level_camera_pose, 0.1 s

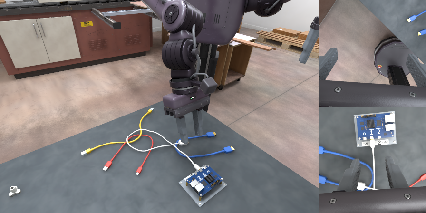R 88 357 371, 19 94 -28, -82 -1 -58, 40. L 390 164 409, 0 100 0, -95 0 30, 110. Camera 480, 1 58 81, 100 -1 0
R522589343519594472418499442040 L598541352500600500405500530110

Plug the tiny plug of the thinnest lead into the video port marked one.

R522588343519594473418500442040
